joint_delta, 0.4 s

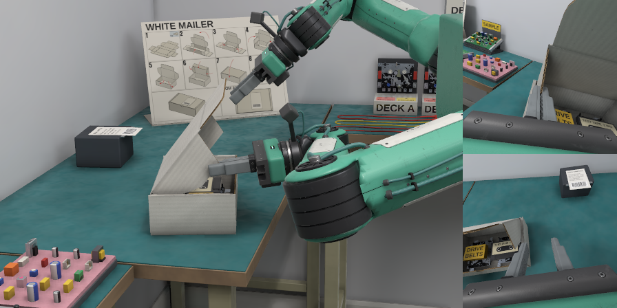R joints 119 60 -110 136 57 -75 83, 549 -247 195, 74 -3 -67, -3 -100 1, 39. L joints 78 26 -99 125 -9 -102 100, 590 47 121, 99 4 -12, 4 -100 6, 2. Torso joints 488. Base. Camera 549 1372 524, 1 -96 -27, -100 0 -2

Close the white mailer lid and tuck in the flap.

R574456523369751472047509 L500500501501503501500498 B500500500
